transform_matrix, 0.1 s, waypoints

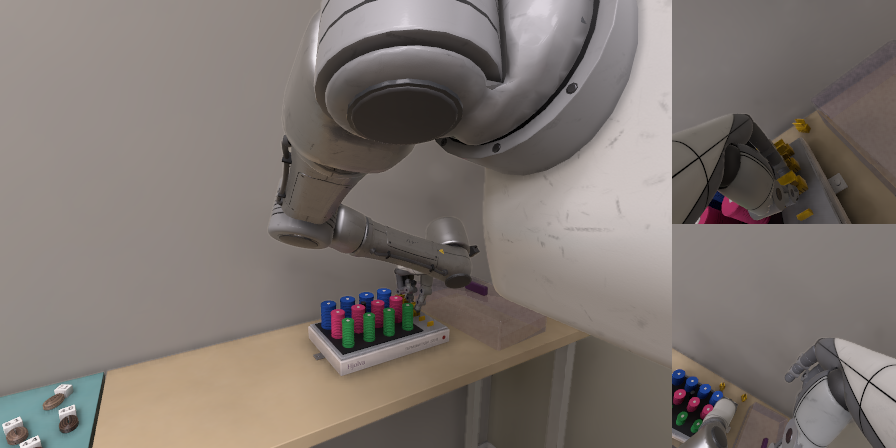R 499 -182 510, 0 0 -100, 100 -5 0, 58, tips 10 0 134, 16 101 136, 6 47 80, -11 43 71. L 593 -164 70, 7 -1 -100, -100 -4 -7, 1, tips 17 -39 134, 18 -63 135, 7 -49 67, -11 -47 60. Base. Camera -109 379 466, 88 -42 -21, -43 -90 -2
right matrix: 0.052 0.999 -0.005 0.499 0.999 -0.052 0.002 -0.182 0.001 -0.005 -1.000 0.510; gripper: 0.058; thumb: 0.010 0.000 0.134; index: 0.016 0.101 0.136; middle: 0.006 0.047 0.080; ring: -0.011 0.043 0.071
left matrix: 0.043 -0.997 0.066 0.593 -0.999 -0.044 -0.010 -0.164 0.013 -0.066 -0.998 0.070; gripper: 0.001; thumb: 0.017 -0.039 0.134; index: 0.018 -0.063 0.135; middle: 0.007 -0.049 0.067; ring: -0.011 -0.047 0.060
base: 0.000 0.000 0.000

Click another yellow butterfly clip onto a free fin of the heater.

right matrix: 0.113 0.994 0.004 0.516 0.994 -0.113 0.002 -0.184 0.003 0.004 -1.000 0.486; gripper: 0.050; thumb: 0.012 0.007 0.134; index: 0.016 0.095 0.136; ring: -0.010 0.043 0.072
left matrix: 0.043 -0.997 0.065 0.593 -0.999 -0.044 -0.010 -0.164 0.013 -0.064 -0.998 0.069; thumb: 0.017 -0.040 0.134; index: 0.017 -0.063 0.135; ring: -0.011 -0.046 0.060
